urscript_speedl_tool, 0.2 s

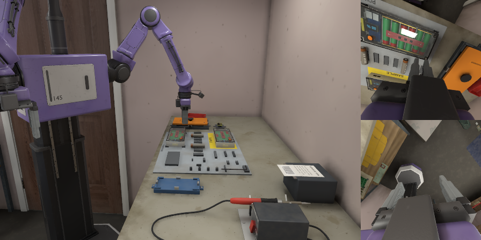R -418 209 589, 0 100 0, -70 0 -72, 94. L 21 358 1251, 0 100 0, -8 0 100, 13. Base. Camera 439, 0 27 96, 100 1 0

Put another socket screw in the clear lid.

speedl(in_tool([0.000, 0.000, 0.000, 0.00, 0.00, 0.00]), a=5) # right
rq_move(0) # right
speedl(in_tool([-0.014, -0.206, -0.009, 0.00, -0.01, -1.27]), a=5) # left
rq_move(220) # left
set_base([0.000, 0.000, 0.00])
